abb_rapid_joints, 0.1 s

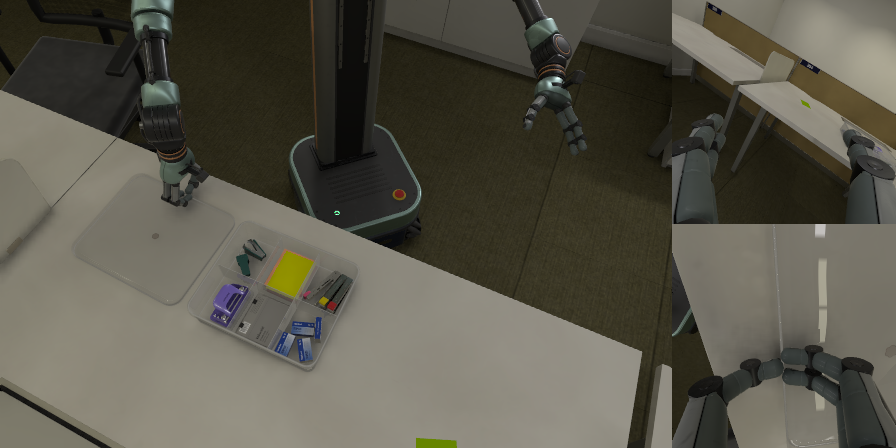R joints -19 47 77 48 -60 38, 301 -553 760, 4 -4 -100, 68 -73 6, 0, tips 0 -9 128, 12 5 130, -12 5 130. L joints -15 19 83 129 -32 -2, 511 254 897, 88 -46 -14, -36 -83 43, 126, tips 0 75 145, 12 -74 147, -12 -74 147. Torso joints 824. Camera 1078 -468 1756, -50 19 -85, 34 94 1
T_ROB_R: MoveAbsJ [-18.8,46.6,77.3,48.2,-60.2,38.0], vmax, fine, tool0;
T_ROB_R: g_MoveTo 0.0;
T_ROB_R: Set_thumb [0.0,-9.1,128.5];
T_ROB_R: Set_index [11.5,5.4,129.6];
T_ROB_R: Set_middle [-11.5,5.4,129.6];
T_ROB_L: MoveAbsJ [-14.8,18.7,83.0,129.4,-31.8,-2.2], vmax, fine, tool0;
T_ROB_L: g_MoveTo 126.1;
T_ROB_L: Set_thumb [0.0,75.2,145.4];
T_ROB_L: Set_index [11.5,-74.1,146.5];
T_ROB_L: Set_middle [-11.5,-74.1,146.5];
Set_torso [824.4];

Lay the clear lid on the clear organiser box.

T_ROB_R: MoveAbsJ [-25.3,53.6,87.0,50.2,-59.1,46.2], vmax, fine, tool0;
T_ROB_R: Set_thumb [0.0,7.6,115.9];
T_ROB_R: Set_index [11.5,-8.7,120.6];
T_ROB_R: Set_middle [-11.5,-8.7,120.6];
T_ROB_L: MoveAbsJ [-14.8,18.7,83.0,129.5,-31.8,-2.2], vmax, fine, tool0;
